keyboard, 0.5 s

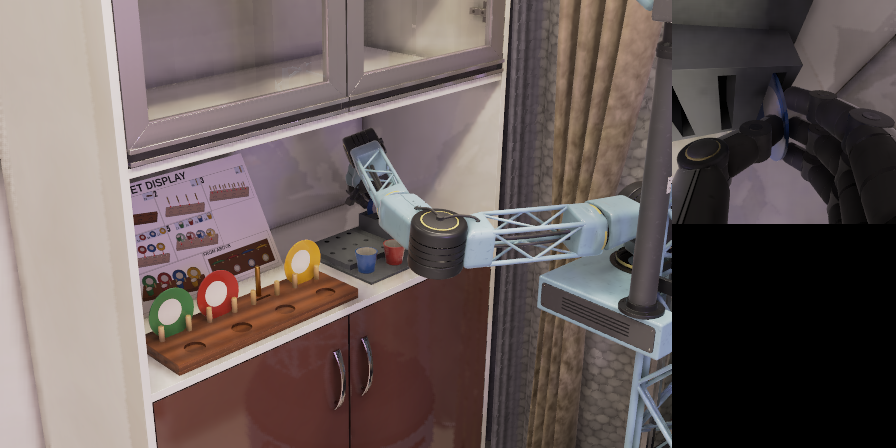R 91 869 2347, 12 71 69, -80 -34 49, 0, tips 0 -10 175, 30 7 177, 0 11 178, -30 8 177. Camera 970, 0 37 93, 100 1 0

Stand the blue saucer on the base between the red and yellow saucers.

> a1 r23
